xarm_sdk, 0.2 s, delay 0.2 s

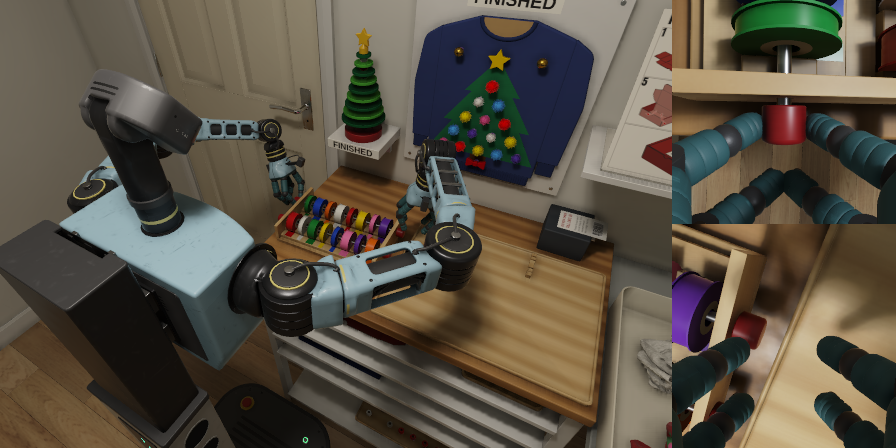R 557 -262 92, -1 15 -99, 37 -92 -14, 36, tips 18 -26 131, 19 26 131, -19 26 131, -19 -26 131. L 543 130 38, -15 -38 -91, -98 -4 18, 19, tips 19 17 130, 19 -18 131, -19 -6 131, -19 6 130. Base. Camera -219 -510 802, 63 40 -66, 51 -86 -4
right.set_servo_cartesian([556.7, -262.3, 91.8, -172.0, -2.7, 21.6])
right.set_gripper_position(272)
right.move_thumb(18.4, -26.1, 131.5)
right.move_index(18.6, 25.8, 131.5)
right.move_middle(-18.6, 26.1, 131.3)
right.move_ring(-18.6, -26.0, 131.3)
left.set_servo_cartesian([542.6, 130.2, 38.4, 169.0, -21.5, -83.7])
left.set_gripper_position(145)
left.move_thumb(18.6, 17.5, 130.4)
left.move_index(18.6, -17.8, 130.7)
left.move_middle(-18.6, -6.1, 130.5)
left.move_ring(-18.6, 6.1, 130.5)
base.move(0.0, 0.0, 0.0)

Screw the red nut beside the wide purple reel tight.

right.set_servo_cartesian([553.2, -259.1, 74.0, -187.1, -15.2, 74.6])
right.set_gripper_position(270)
right.move_thumb(18.4, -26.2, 131.7)
right.move_index(18.6, 26.3, 131.7)
right.move_middle(-18.6, 26.3, 131.4)
right.move_ring(-18.6, -26.4, 131.5)
left.set_servo_cartesian([542.1, 127.5, 39.1, 158.5, -20.8, -80.1])
left.set_gripper_position(31)
left.move_thumb(18.7, 13.0, 129.1)
left.move_index(18.6, -8.8, 128.6)
left.move_middle(-18.6, 0.9, 127.4)
left.move_ring(-18.6, -0.8, 127.4)
